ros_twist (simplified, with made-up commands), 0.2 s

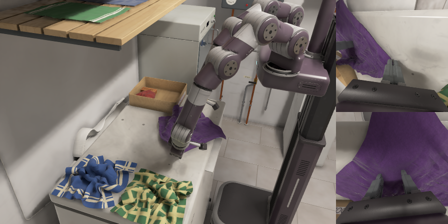R 390 130 17, 11 -1 -99, -21 98 -4, 50. L 383 377 33, 16 -49 -86, 10 87 -48, 4. Base. Camera 138 1237 812, 28 -79 -54, -94 -34 2

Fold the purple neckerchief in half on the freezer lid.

right_twist: {linear: {x: -0.001, y: -0.002, z: 0.000}, angular: {x: 0.01, y: -0.01, z: 0.00}}
right_gripper: {position: 0.050}
left_twist: {linear: {x: 0.003, y: 0.002, z: -0.001}, angular: {x: 0.00, y: 0.00, z: 0.00}}
left_gripper: {position: 0.006}
cmd_vel: {linear: {x: 0.000, y: 0.000}, angular: {z: 0.00}}
